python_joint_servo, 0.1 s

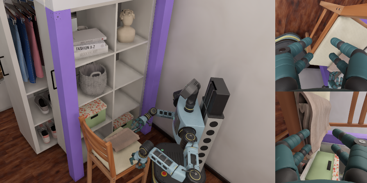R joints -30 9 3 131 67 -49 -59, 413 -113 510, 67 69 -27, 19 19 96, 43, tips 18 -30 131, 19 30 131, -19 30 131, -19 -30 131. L joints 92 91 -82 129 -82 82 18, 389 309 624, 19 -19 -96, 92 -32 24, 35, tips 18 26 131, 19 -25 131, -19 -25 131, -19 25 131. Torso joints 301. Camera 480 1270 1955, -3 -79 -61, -100 -2 9
right.servo_j([-0.519, 0.162, 0.047, 2.281, 1.173, -0.853, -1.037])
right.gripper.move(0.043)
right.move_thumb(0.018, -0.030, 0.131)
right.move_index(0.019, 0.030, 0.131)
right.move_middle(-0.019, 0.030, 0.131)
right.move_ring(-0.019, -0.030, 0.131)
left.servo_j([1.603, 1.595, -1.434, 2.246, -1.434, 1.436, 0.307])
left.gripper.move(0.035)
left.move_thumb(0.018, 0.026, 0.131)
left.move_index(0.019, -0.025, 0.131)
left.move_middle(-0.019, -0.025, 0.131)
left.move_ring(-0.019, 0.025, 0.131)
torso.move(0.301)

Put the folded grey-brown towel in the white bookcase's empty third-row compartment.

right.servo_j([-0.543, 0.151, 0.038, 2.190, 1.256, -0.802, -1.180])
left.servo_j([1.602, 1.595, -1.435, 2.246, -1.435, 1.434, 0.307])
